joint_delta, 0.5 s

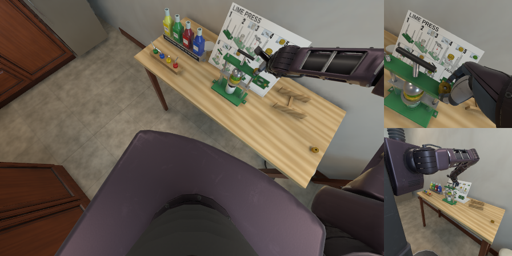R joints 100 25 -126 94 -132 45 -63, 593 -45 229, 8 28 -96, 97 -25 0, 13, tips 12 21 105, 13 56 106, 6 36 61, -8 34 55, -18 33 49. Torso joints 807. Base. Camera 98 22 679, 28 14 -95, 45 -89 0

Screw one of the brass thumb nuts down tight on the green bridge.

R496494508504500538537487t507544475i509459473m500500495r500500496l501500497 B500500500
